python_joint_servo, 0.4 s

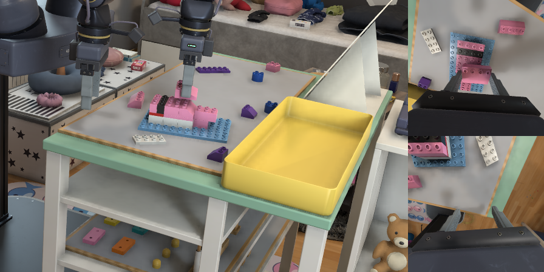R joints -10 30 -26 126 -20 23 -14, 351 -286 75, 0 0 -100, 33 -94 0, 74. L joints -15 74 36 68 -55 69 -97, 501 -130 92, -1 0 -100, -33 94 0, 63. Torso joints 534. Base. Camera 1007 -1461 545, -30 88 -37, 92 36 12
right.servo_j([-0.173, 0.529, -0.459, 2.199, -0.345, 0.399, -0.247])
right.gripper.move(0.074)
left.servo_j([-0.268, 1.286, 0.626, 1.182, -0.967, 1.203, -1.690])
left.gripper.move(0.063)
torso.move(0.534)
base.move(0.000, 0.000, 0.000)

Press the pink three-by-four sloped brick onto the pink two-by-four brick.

right.servo_j([-0.176, 0.530, -0.460, 2.197, -0.345, 0.402, -0.244])
left.servo_j([-0.322, 1.324, 0.629, 1.141, -0.973, 1.207, -1.718])
left.gripper.move(0.053)
